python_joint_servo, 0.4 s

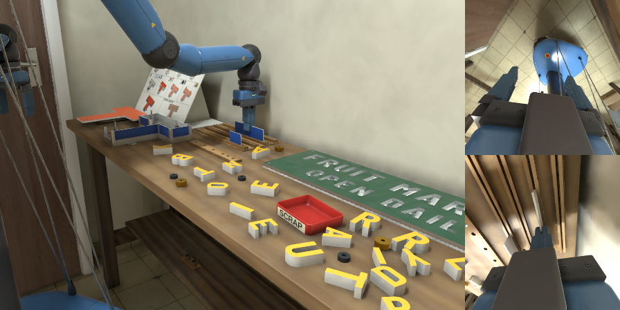R joints 23 28 62 0 -90 -83, 561 -421 40, 0 0 -100, 87 -50 0, 2. L joints 6 -33 139 0 -106 0, 229 231 106, 0 0 -100, 10 -100 0, 94. Torso joints 743. Base. Camera -595 -892 360, 86 40 -32, 41 -91 -1
right.servo_j([0.403, 0.495, 1.078, -0.001, -1.573, -1.455])
right.gripper.move(0.002)
left.servo_j([0.099, -0.571, 2.425, -0.001, -1.857, -0.004])
left.gripper.move(0.094)
torso.move(0.743)
base.move(0.000, 0.000, 0.000)

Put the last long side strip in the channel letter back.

right.servo_j([0.376, 0.454, 1.320, -0.001, -1.771, -1.358])
right.gripper.move(0.000)
left.servo_j([0.102, -0.571, 2.425, -0.001, -1.856, -0.006])
